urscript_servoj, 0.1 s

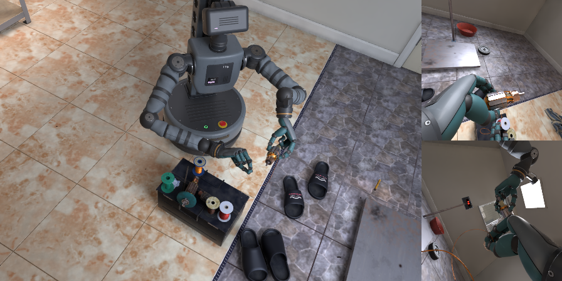R joints 60 40 -86 99 105 32 -72, 565 1 403, 89 33 -31, 6 60 80, 0, tips 15 42 124, 23 50 125, 6 48 125, -9 40 60, -21 40 54. L joints 77 31 -47 97 48 -88 113, 582 75 530, 39 -69 -62, -73 -64 26, 34, tips 13 -22 124, 23 -72 125, 5 -70 125, -10 -43 56, -22 -42 51. Torso joints 115. Camera 1254 -508 1595, -57 26 -78, 29 95 11
servoj([1.0513, 0.7013, -1.4954, 1.7250, 1.8279, 0.5545, -1.2597]) # right
rq_move(255) # right
set_thumb([0.015, 0.042, 0.124]) # right
set_index([0.023, 0.050, 0.125]) # right
set_middle([0.006, 0.048, 0.125]) # right
set_ring([-0.009, 0.040, 0.060]) # right
set_little([-0.021, 0.040, 0.054]) # right
servoj([1.3503, 0.5455, -0.8175, 1.6910, 0.8383, -1.5353, 1.9659]) # left
rq_move(164) # left
set_thumb([0.013, -0.022, 0.124]) # left
set_index([0.023, -0.072, 0.125]) # left
set_middle([0.005, -0.070, 0.125]) # left
set_ring([-0.010, -0.043, 0.056]) # left
set_little([-0.022, -0.042, 0.051]) # left
set_torso([0.115])

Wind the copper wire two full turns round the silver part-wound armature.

servoj([1.0895, 0.7221, -1.5261, 1.7272, 1.8067, 0.5279, -1.3289]) # right
set_thumb([0.016, 0.052, 0.120]) # right
set_index([0.022, 0.045, 0.123]) # right
set_middle([0.005, 0.043, 0.122]) # right
set_ring([-0.009, 0.041, 0.057]) # right
set_little([-0.021, 0.040, 0.052]) # right
servoj([1.3554, 0.5580, -0.7696, 1.6495, 0.8996, -1.5611, 1.9925]) # left
rq_move(203) # left
set_thumb([0.018, -0.057, 0.112]) # left
set_index([0.021, -0.054, 0.120]) # left
set_middle([0.006, -0.053, 0.119]) # left
set_ring([-0.011, -0.043, 0.056]) # left
set_little([-0.021, -0.041, 0.052]) # left
